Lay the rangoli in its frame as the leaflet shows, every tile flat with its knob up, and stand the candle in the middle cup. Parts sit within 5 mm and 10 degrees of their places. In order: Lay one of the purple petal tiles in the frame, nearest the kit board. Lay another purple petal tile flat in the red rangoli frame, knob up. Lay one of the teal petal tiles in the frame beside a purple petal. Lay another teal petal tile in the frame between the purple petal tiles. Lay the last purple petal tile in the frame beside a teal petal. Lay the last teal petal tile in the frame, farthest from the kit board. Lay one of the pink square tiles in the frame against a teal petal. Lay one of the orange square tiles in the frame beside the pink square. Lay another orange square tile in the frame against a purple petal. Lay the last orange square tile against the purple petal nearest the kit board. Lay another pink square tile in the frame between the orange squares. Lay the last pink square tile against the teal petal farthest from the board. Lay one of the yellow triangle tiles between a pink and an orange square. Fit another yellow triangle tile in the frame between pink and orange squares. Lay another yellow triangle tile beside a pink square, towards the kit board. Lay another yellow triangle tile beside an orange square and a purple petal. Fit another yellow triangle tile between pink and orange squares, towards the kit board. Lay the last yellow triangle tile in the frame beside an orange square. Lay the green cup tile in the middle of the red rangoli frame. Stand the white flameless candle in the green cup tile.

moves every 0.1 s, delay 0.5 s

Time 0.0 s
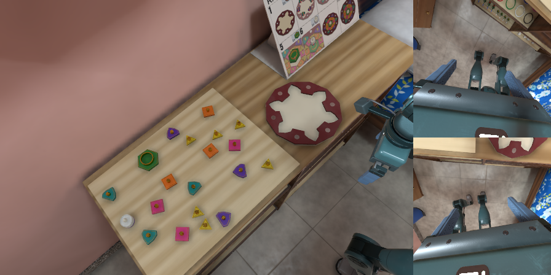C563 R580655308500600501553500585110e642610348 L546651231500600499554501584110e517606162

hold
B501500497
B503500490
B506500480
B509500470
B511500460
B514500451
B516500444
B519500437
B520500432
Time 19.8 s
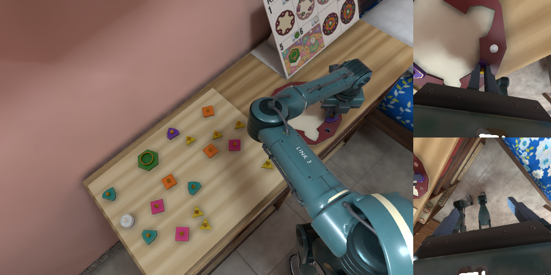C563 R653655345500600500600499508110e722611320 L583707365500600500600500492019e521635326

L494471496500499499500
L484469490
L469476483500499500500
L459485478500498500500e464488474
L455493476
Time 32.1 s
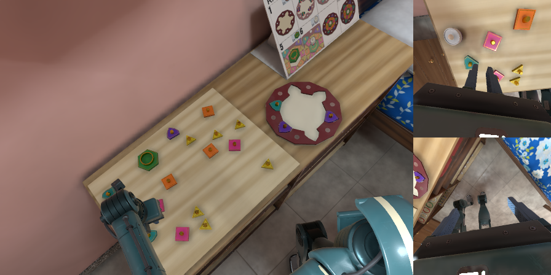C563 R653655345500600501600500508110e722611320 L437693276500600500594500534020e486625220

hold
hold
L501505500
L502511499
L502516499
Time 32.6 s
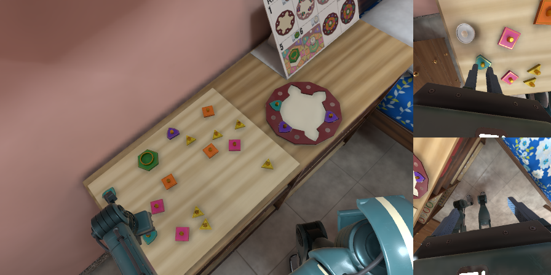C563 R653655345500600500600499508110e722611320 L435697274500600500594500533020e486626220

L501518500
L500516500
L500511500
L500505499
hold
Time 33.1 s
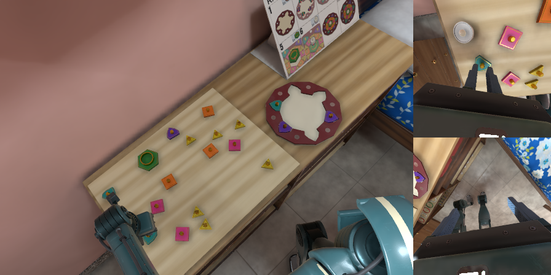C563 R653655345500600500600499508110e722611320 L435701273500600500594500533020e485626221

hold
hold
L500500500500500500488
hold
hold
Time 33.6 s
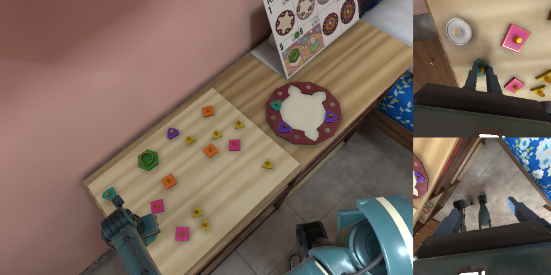C563 R653655345500600500600499508110e722611320 L435706273500600500595500533020e485627222

hold
L499497500
L500491500500500500497
L504482502500500500497
L510473506500499500497
L520471513500498500504e505497491
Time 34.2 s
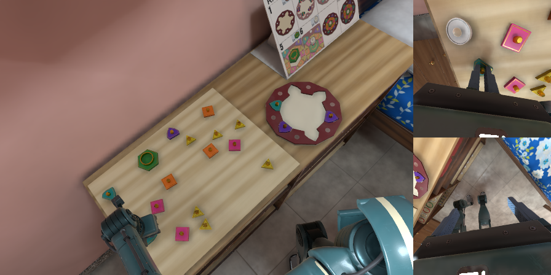C563 R653655345500600500600499508110e722611320 L435706273500600500595500533011e485627222

Re500496499 L532475520500498499500e505499492
L539483526500498499500e503499495
L542491528500498499500e500499500
L543497529500498499500e497499503
L544499529500498500500e495499507
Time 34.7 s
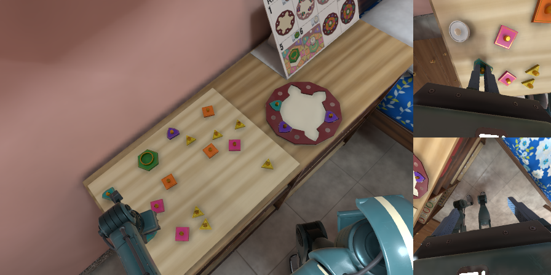C563 R653655345501600500600499508110e722611320 L440696276499600500594501534011e487625218

L544500528500497500500e493500511
L544501528500497499500e491501515
L544501528500498499500e490501519
L544500529500498499500e488500523
L544500529500497499500e488500528
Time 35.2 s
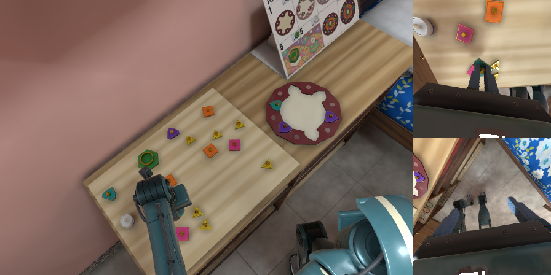C563 R653655345501600500600499508110e722610320 L464691290499600500593501538011e486624219

L544500528e487501533
L544500528500498500500e488501537
L544500529500497500500e489502542
L544500529500497499500
L544500529500498499500
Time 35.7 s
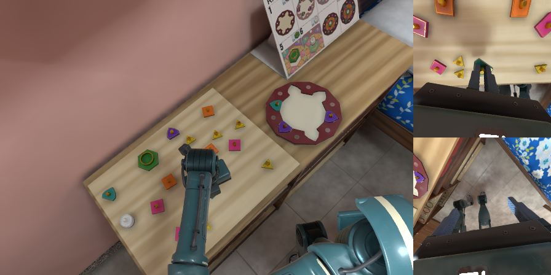C563 R653655345500600500600499508110e722610320 L491691306500600500590500543011e481624231

L544500529500498500500
L544500528500497500500
L545499529500497499500e505499556
L544499529500497499500
L543500529501498500500
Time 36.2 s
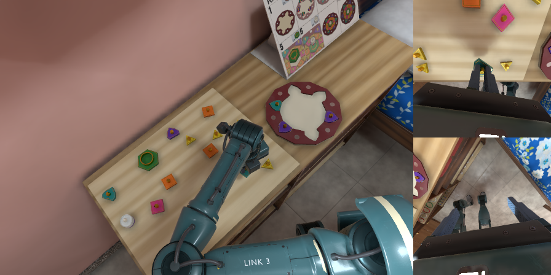C563 R653655345501600500600499508110e722610320 L514691320500600500589500546011e476625255

L544500528501498500500
L544502528500498500500
L544505528500497499500e528501549
L539511526
L533517523501498500500
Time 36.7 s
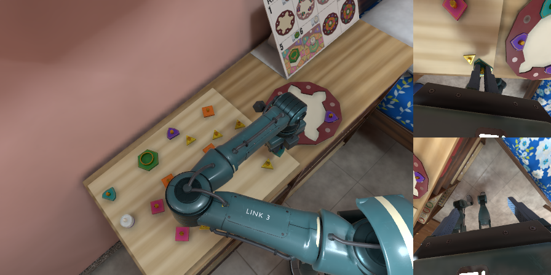C563 R653655345501600500600499508110e722610320 L539691335500600500586501551011e482626286

L524520515500498500500
L512518508500498500500
L504513503
L501507501
L499503501
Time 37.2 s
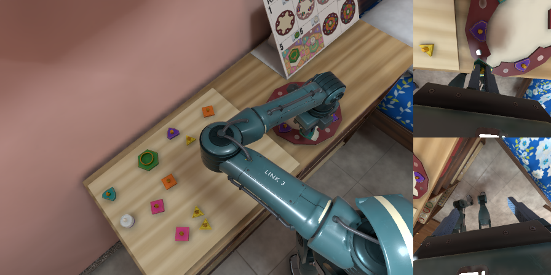C563 R653655345501600500600499508110e722610320 L562696348500600500584501554011e498628310

L499501500
hold
hold
L501501500
L501503501
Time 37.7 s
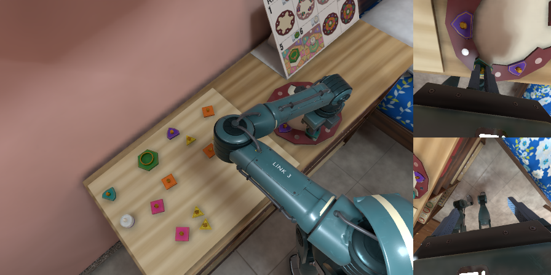C563 R653655345500600500600499508110e722610320 L565702350500600500583501556011e501632314

L501506501
L501508500
L500508500
L500508500
L500506500
L500504500
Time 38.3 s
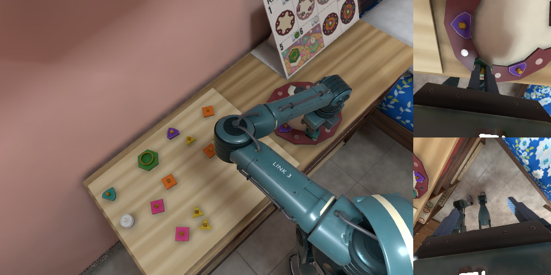C563 R653655345500600500600500508110e722610320 L566703350500600500583500556011e502632314

L500503500
hold
hold
L500501500500500500510
L500501500500500500509
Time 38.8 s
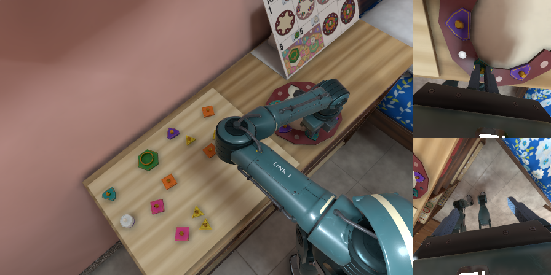C563 R653655345500600500600500508110e722610320 L566707350500600500583500556011e502634314

hold
hold
L500498499
L500492499
L500482500
L500471500
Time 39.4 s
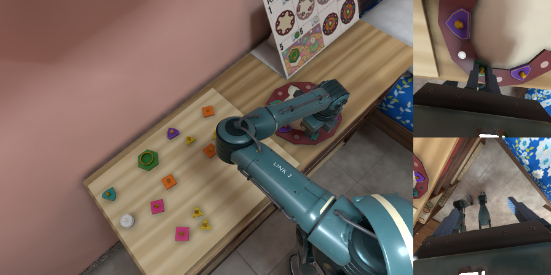C563 R653655345500600500600500508110e722610320 L566707350500600500583500556020e502634314

L500470500e497483499
L500476500
L500485500
L500493500
L500497501
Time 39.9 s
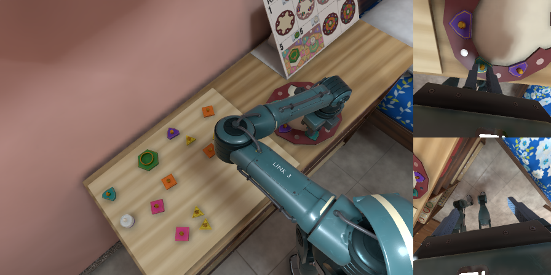C563 R653655345500600500600499508110e722610320 L566699350500600500583500556020e501631313

hold
hold
hold
B500502500
B498508499
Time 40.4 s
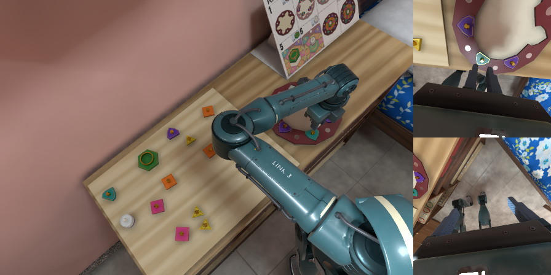C563 R653655345500600500600499508110e722610320 L566692350499600500583501556020e501627313

B497516498
B496523496
B495528496
B494530495
B494529496
B495524496
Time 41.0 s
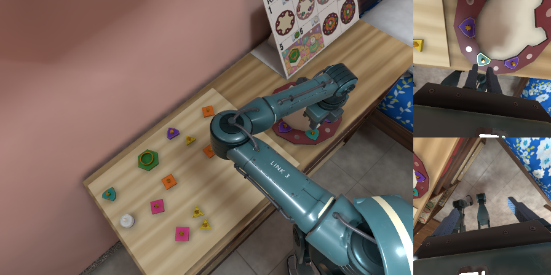C563 R650655344500600500600500508110e719610319 L563692350499600500583501556020e498627313

B497518497
L501500500 B498511498
hold
hold
hold
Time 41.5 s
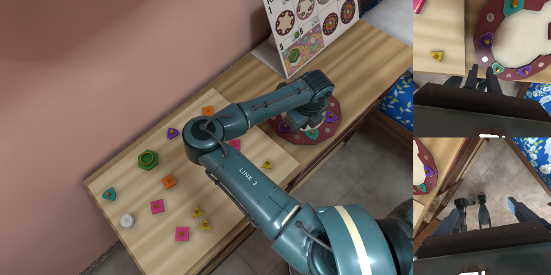C563 R636655339501600500600499506110e705610313 L549692346500600500584500554020e484627311

hold
hold
hold
hold
L495500500
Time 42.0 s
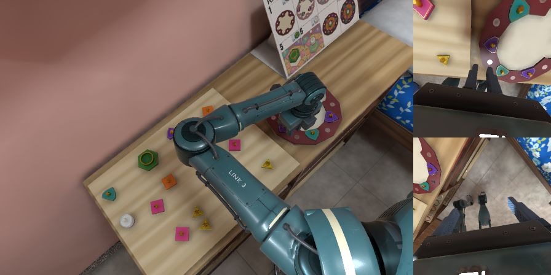C563 R634655339500600500600500506110e703610312 L547692346499600500584501554020e481627310

L487500501
L476500502
L466500503
L457500504
L451500504
L449500504
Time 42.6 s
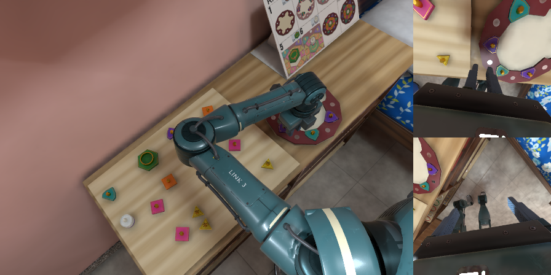C563 R634655339500600500600500506110e703610312 L545692346499600500584501554020e480627309

L449500504500501500500e484496474
L449500505e487494477
L450499505
L450500504
L449500504
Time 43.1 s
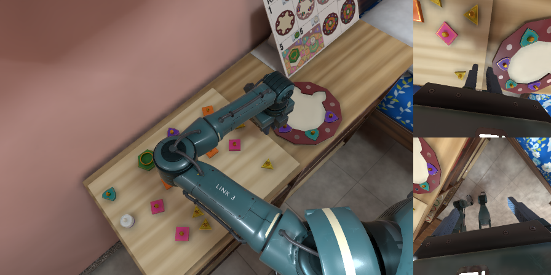C563 R634655339500600500600500506110e703610312 L524692349500600500584500554020e469627296

L449500504501500500500
L449500505
L450500505
L450500504
L450500504
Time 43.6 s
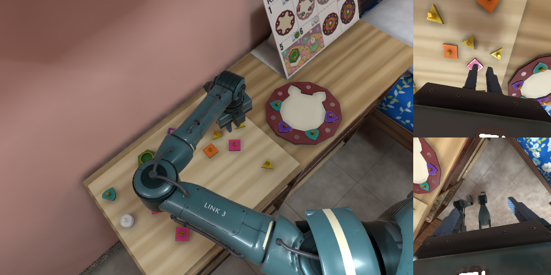C563 R634655338500600500600500506110e703610312 L496692352500600499585500553020e462626285

L451501504e501497505
L455503504
L463505504
L475510502500501501500
L488511502
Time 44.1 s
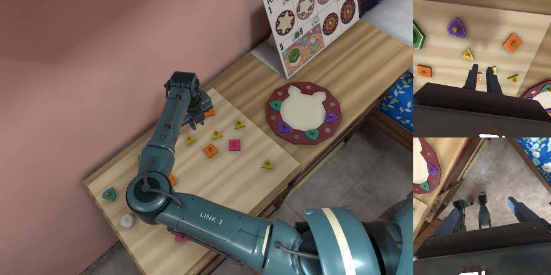C563 R634655339500600500600500506110e703610312 L468692356500600500585500553020e461627282

L496508501
L499504500
hold
hold
hold
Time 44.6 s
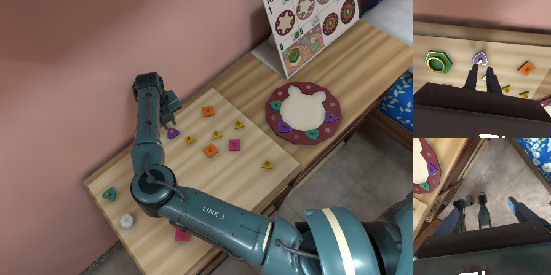C563 R634655339500600500600499506110e703611312 L448695358500600499585500552020e463628286

L501505500
L502512499
L502517499
L501519499
L500515500
L500511500
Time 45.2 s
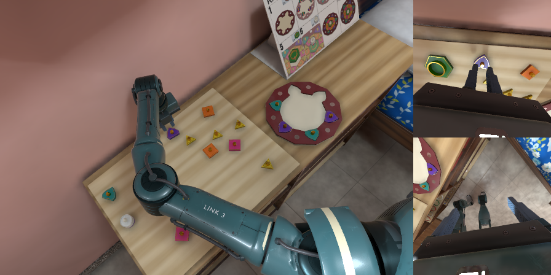C563 R634655339500600500600500506110e703611312 L448697358500600500585501552020e463628286

hold
hold
hold
hold
L500500500501500500488
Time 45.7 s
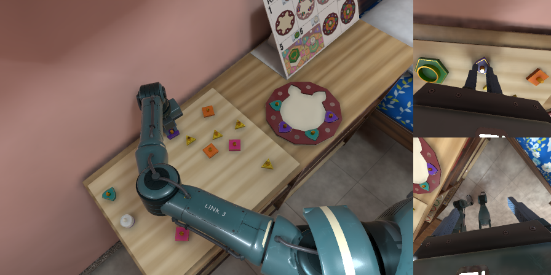C563 R634655339500600500600499506110e703611312 L448705358500600500585500552020e464631287

hold
hold
hold
L500499500
L500494500500500500497
L501488500500500500497
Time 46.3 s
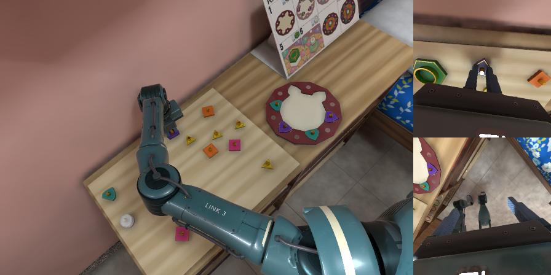C563 R634655339500600500600500506110e703611312 L448706358500600500585500552012e464631286

L507478502500501499497
L516471506500502499497
L529473511499503500497
L540479515499504500497e504491509
L546487518500504500497e506493515
L548494519500504500497e508496517
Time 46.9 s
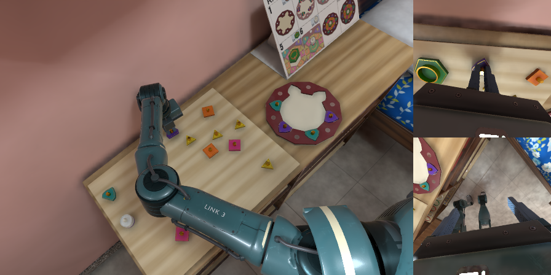C563 R634655339500600500600499506110e703611312 L449702358500600500585500552011e463629285

L549499518500504500497e510499520
L549499519500504500497
L548499519500505500497
L548500518500505499497
L549501519500504499497
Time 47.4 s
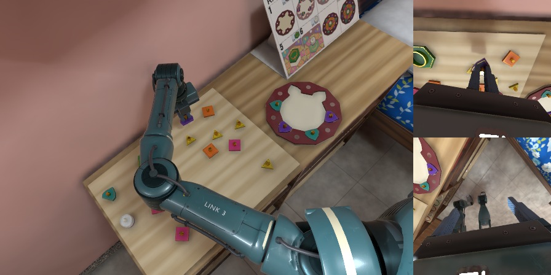C563 R634655338501600500600499506110e703610312 L468691365500600500588500547011e466626291

L549500519500504500497
L549500519500504500497e525497529
L548500519500504500497
L548499519500505500497
L548499519500505499497
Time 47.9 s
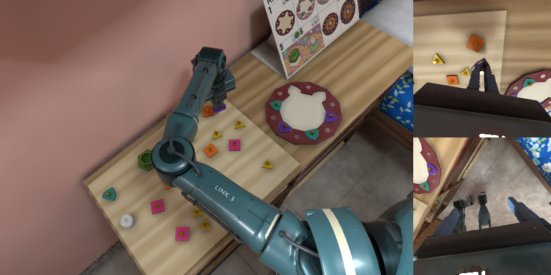C563 R634655339501600500600499506110e703610312 L496691374500600500592500539011e475626304

L549500519500504499497
L549501518500504500497
L548504518501504500497
L546507518501504500497e544503520
L540514516500505500497e543505514
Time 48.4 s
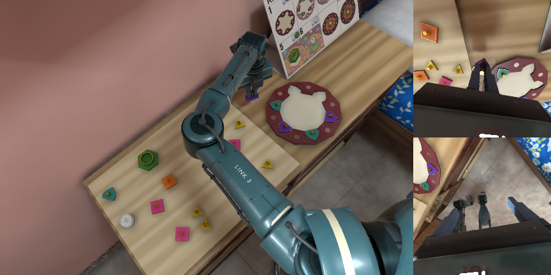C563 R634655339501600500600499506110e703611312 L523690383500600500595500531011e491627318

L533518513500504500497
L520519508501503500497
L508516504501502500497
L501510502500501500497
L501504501500501500497
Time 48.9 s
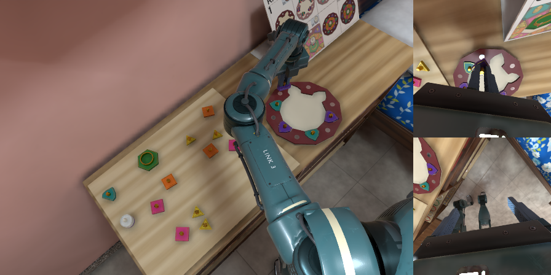C563 R634655339501600500600499506110e703610312 L550693392500600500597500523011e515629328

L500502500501500500497
L499501500501500500497
L499500500500500500497
L500500500500500500497
L500500499500500500497
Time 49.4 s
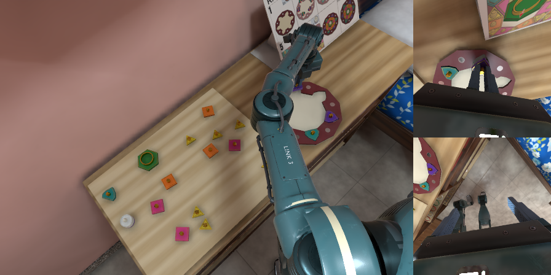C563 R634655339501600500600499506110e703610312 L558701395500600500598500519011e523633329

L499501500500500500497
L498503500500500500497
L499506500499500500497
L499508500500500500497
L500508500500500500497
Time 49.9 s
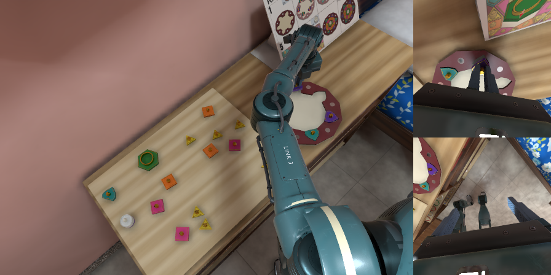C563 R634655339500600500600500506110e703610312 L558701395500600501598500519011e522633329

L499507500500500500497
L500506500500500500497
L500505500
hold
hold
